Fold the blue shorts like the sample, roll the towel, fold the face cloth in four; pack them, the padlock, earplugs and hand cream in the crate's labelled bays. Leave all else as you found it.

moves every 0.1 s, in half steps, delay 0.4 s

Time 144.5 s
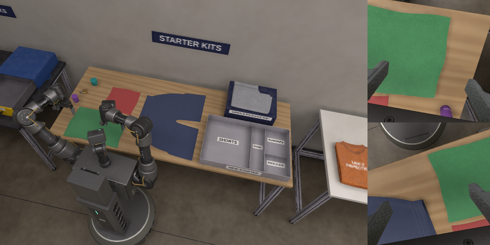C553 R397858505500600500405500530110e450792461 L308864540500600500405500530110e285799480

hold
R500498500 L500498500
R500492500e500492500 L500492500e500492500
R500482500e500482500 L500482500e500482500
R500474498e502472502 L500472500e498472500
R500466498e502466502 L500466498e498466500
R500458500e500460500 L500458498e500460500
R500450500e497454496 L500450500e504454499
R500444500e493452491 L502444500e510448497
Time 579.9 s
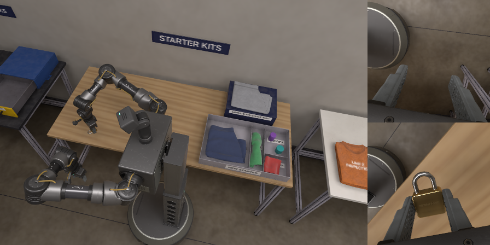C553 R364876508500600500433500574039e401784550 L363872418500600500405500532060e354777364

B428500499
B431500499
B435500499
B439500499
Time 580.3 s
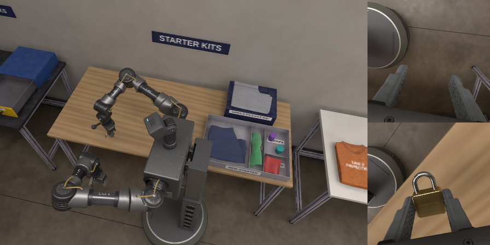C553 R395876501500600500433500574039e432784543 L394872411500600500406500533060e384777357

B444500499
B450500499
B457500499
B463500500
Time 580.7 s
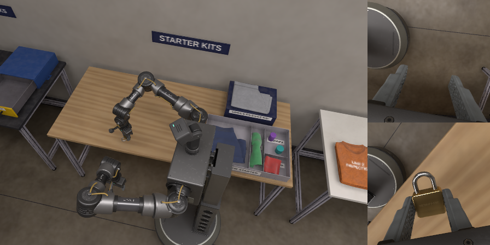C553 R421876495500600500433500574039e458784537 L420872405500600500406500533060e411777351

B471500500
B479500500
B486500500
hold
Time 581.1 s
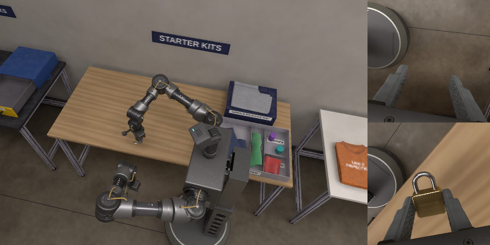C553 R438876491500600500433500574039e473784533 L436872401500600500406500533060e425777347

B499500498
B501500494
B500500487
B500500481
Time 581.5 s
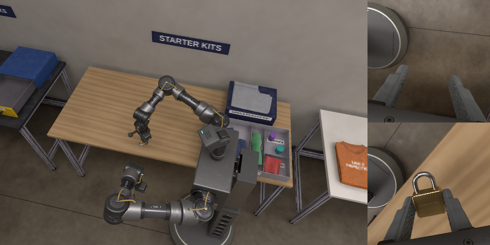C553 R446876489500600500433500575039e483784531 L444872399500600500406500534060e435777345

B500500474
R504498503 L502500502 B500500468
B500500463
L500500502 B500500458
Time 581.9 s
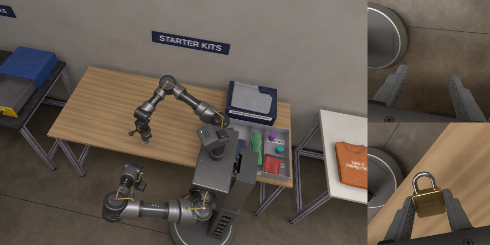C553 R448876493500600500436500577039e487784534 L443872403500600500407500537060e432777349

B500500452
B500500447
B500500441
L502500502 B500500437
